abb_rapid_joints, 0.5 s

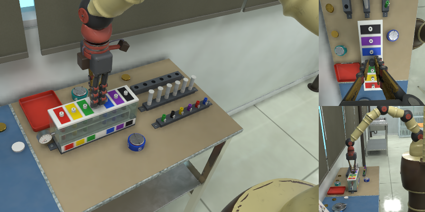R joints -22 30 28 78 0 44 -77, 630 240 152, -1 0 -100, -99 -16 1, 18. Torso joints 262. Camera 0 447 782, 59 -41 -69, -43 -89 16
MoveAbsJ [-21.8,30.4,28.2,77.7,-0.1,43.7,-77.4], vmax, fine, tool0;
g_MoveTo 18.2;
Set_torso [261.6];

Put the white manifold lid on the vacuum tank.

MoveAbsJ [-21.9,30.8,28.3,77.5,-0.3,43.5,-77.3], vmax, fine, tool0;
g_MoveTo 32.3;
